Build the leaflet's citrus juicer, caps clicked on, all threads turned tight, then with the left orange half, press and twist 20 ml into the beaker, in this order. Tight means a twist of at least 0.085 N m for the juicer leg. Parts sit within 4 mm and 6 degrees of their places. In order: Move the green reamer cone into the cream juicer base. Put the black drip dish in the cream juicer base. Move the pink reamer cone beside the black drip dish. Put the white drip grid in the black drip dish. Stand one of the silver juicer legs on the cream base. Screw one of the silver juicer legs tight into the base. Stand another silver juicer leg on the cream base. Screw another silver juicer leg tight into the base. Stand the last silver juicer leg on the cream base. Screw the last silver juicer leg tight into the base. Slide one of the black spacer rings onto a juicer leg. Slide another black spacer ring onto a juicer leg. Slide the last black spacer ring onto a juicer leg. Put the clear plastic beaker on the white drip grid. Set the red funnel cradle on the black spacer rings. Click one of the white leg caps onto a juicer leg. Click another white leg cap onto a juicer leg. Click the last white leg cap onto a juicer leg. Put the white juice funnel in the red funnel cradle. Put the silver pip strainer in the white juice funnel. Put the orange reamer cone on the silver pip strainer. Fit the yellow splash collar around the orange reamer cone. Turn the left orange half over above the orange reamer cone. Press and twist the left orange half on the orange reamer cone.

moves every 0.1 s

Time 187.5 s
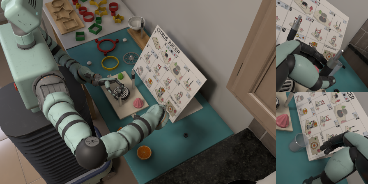C553 R518752397499600500535500594066t512500604i517578606m504578605e462682329 L471768444555522419417500444026t513480604i517442605m503441605e377771518

L499499501501500500500t500497500m500501500
Lt501487497i500508498m500504499
Lt500497500i500503500m500504500
Lt499498501i500503501m500504501
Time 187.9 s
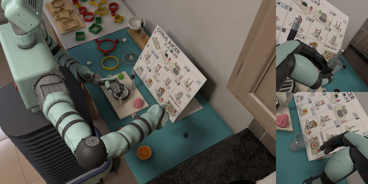C553 R518752397499600500535500594066t512500604i517578606m504578605e462682329 L471768445555523420417500444015t513474603i517447604m503445605e377771518

Lt499505501m500504501
Li500504500m500505500
Li500506500m500506500
Li500504500m500501500
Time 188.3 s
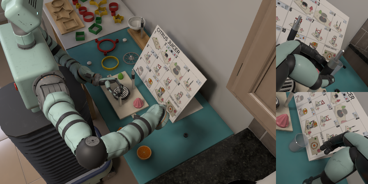C553 R518752398499600500535500594066t512500604i517578606m504578605e462682329 L471769445555523420417500444017t512478604i517449606m503449606e377771518

Lt501486497i500508497m500504498
Lt503475492i499514493m500508496
Lt504469487i499519490m501511495
Lt504472487m501511494
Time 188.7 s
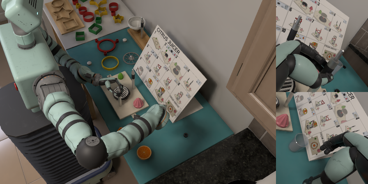C553 R518752397499600500535500594066t512500604i517578606m504578605e462682329 L471769445555523420417500444010t512473604i517451605m503450605e377771518

L498498500499501500500t504472487i499521490m501512494
L499498501499506500500
L499498502500512500500
L500497502500516499500
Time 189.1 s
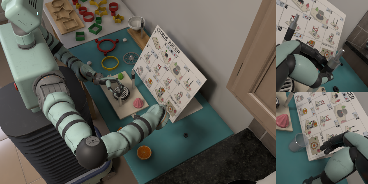C553 R518752398499600500535500594066t512500604i517578606m504578605e462682329 L471769445547523415413500451010t513473604i519451605m504450605e380768524

L500497502500517499500
L500497503500517500500
L500497503500517500500
L500497503500518500500
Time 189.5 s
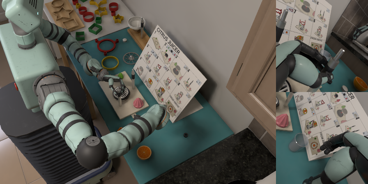C553 R518752397499600500535500594066t512500604i517578606m504578605e462681329 L472769445524523406403500475010t513473604i519451605m504450605e391758536

L500497504500518500500
L501496504500517499500
L501496504500517500500
L501496505500517500500
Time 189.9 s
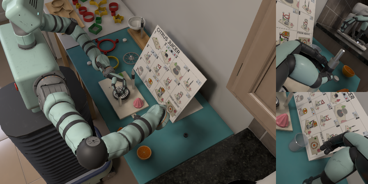C553 R518752397499600500535500594066t512500604i517578606m504578605e462681329 L472769445499523403400500501010t513473604i519451605m504450605e402746543

L502496505500517500500
L502496505500516499500
L502496506500514499500e520482497
L501496506500509500500e512489498
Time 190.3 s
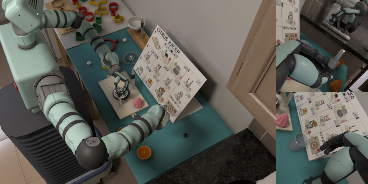C553 R518752397499600500535500594066t512500604i517578606m504578605e462681329 L472769445476522405403500524010t513473604i519451605m504450605e412736542

hold
hold
Lt503478491i498516493m500509496
Lt501492498i499506498m500503499
Lt500501500i499500500m500499500
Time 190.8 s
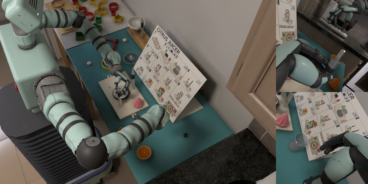C553 R518752397499600500535500594066t512500604i517578606m504578605e462681329 L472769445473523406404500527011t513473604i520450606m504450606e413735542

Lt500501500i499499500
Lt500502500i500499500m500498500
Lt500504500i500498500m500497500
Lt500506500i500494499m500494500
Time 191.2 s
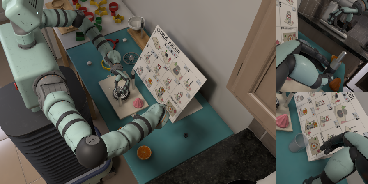C553 R518752398499600500535500594066t512500604i517578606m504578605e462681329 L473768447474522406404500527015t513475604i519448606m504448606e413735543

Li499493499m500493500
hold
Li499498500
L498499500500499500500m499499500
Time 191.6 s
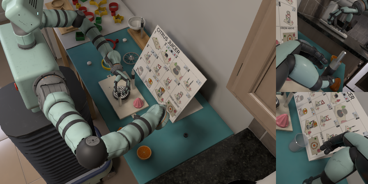C553 R518752398499600500535500594066t512500604i517578606m504578605e462681329 L473768446474522406404500527026t513479604i518441605m504441606e413735543

L497499499500494500500m499500500
L496499498500488499500
L496499498500484499500
L495499498500483500500
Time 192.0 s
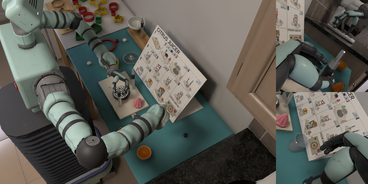C553 R518752398499600500535500594066t512500604i517578606m504578605e462681329 L472768445489523403401500512026t513480604i518442605m503441606e407741543

L495499498500483500500
L496499498500483500500
L496499498499483500500
L496499499499483499500
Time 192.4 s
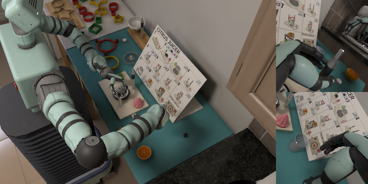C553 R518752398499600500535500594066t512500604i517578606m504578605e462681329 L472769445513523404401500486026t513480604i518442605m503441606e396752540

L496498500500483499500e474527480
L496498500500483500500e476525477
L497498498499483500500e474526471
L497499498500483500500
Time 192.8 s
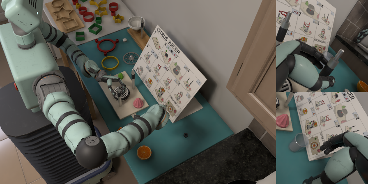C553 R518752398499600500535500594066t512500604i517578606m504578605e462682329 L471768445537523410408500462026t513480604i518442605m503441606e385764530

L497499499500484499500
L497499499500486499500
L497498499500491500500
hold
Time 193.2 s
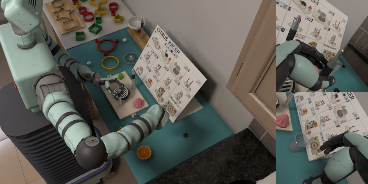C553 R517752397499600500535500594066t512500604i517578606m504578605e462682329 L471768444554523419417500444026t513480604i518442605m503441606e376771518

hold
hold
L499499500499500499500i500501500m500501499
L499499500t500494499i499504499m500503499
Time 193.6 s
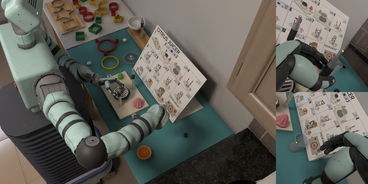C553 R518752398499600500535500594066t512500604i517578606m504578605e462682329 L471768445555522419417500444026t513480604i518442605m503441605e376771517

L499499500t500499501i500501500m500503500
Lt500497501i500504501m500504501
Lt500498501i500503501m500504501
Lt500496500i500505500m500505500
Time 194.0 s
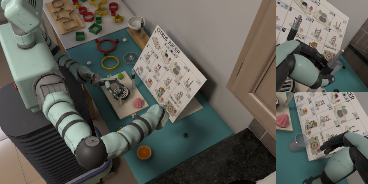C553 R518752397499600500535500594066t512500604i517578606m504578605e462682329 L471769444555522419417500444018t513476605i518446606m503446606e375771517

Lt500495500i500507500m500506500
Lt500495500i500506500m500506500
Lt500498499i500503499m500502499
Lt501486495i499509496m500505497
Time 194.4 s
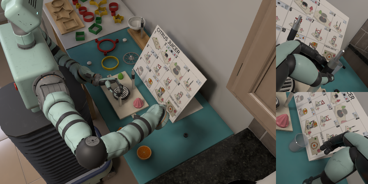C553 R518752398499600500535500594066t512500604i517578606m504578605e462682329 L471769445555522419417500444013t513475605i518450606m503449607e375771517

Lt503474489i499516493m501509495
L499498500500501500500t504469485i499520490m501512494
L499498501500506500500e512493517
L500498502500512500500i499520490
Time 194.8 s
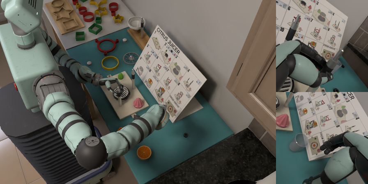C553 R517752397499600500535500594066t512500604i517578606m504578605e462681329 L472768444552522417415500447010t512472604i516451605m504450605e378770520

L500499503500516500500
L500499504500517500500
L500498504500517500500
L500498504500517500500
